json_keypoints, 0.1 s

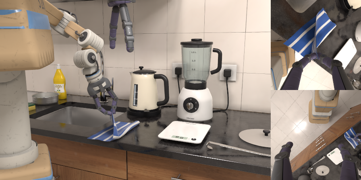R 282 -70 1247, 0 0 -100, 0 100 0, 126, tips 0 -74 146, 0 74 147. L 347 297 969, 39 8 -92, 92 6 40, 0, tips 0 9 148, 0 -4 147. Camera 70 -765 1280, 33 92 -20, 94 -34 -2
{"right": {"points": [282.2, -70.0, 1367.0, 281.9, -143.2, 1247.1, 281.8, 2.9, 1246.9], "thumb": [0.0, -74.4, 146.1], "index": [0.0, 73.6, 146.7]}, "left": {"points": [299.8, 286.7, 1078.8, 356.1, 297.5, 973.0, 337.8, 296.3, 965.0], "thumb": [0.0, 9.2, 147.9], "index": [0.0, -4.3, 147.1]}}

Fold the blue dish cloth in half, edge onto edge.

{"right": {"points": [282.6, -70.4, 1366.9, 282.5, -143.5, 1246.9, 282.4, 2.6, 1246.9]}, "left": {"points": [273.4, 294.5, 1067.7, 333.4, 306.2, 963.9, 315.3, 302.2, 955.1], "thumb": [0.0, -19.7, 130.8], "index": [0.0, 31.8, 122.4]}}
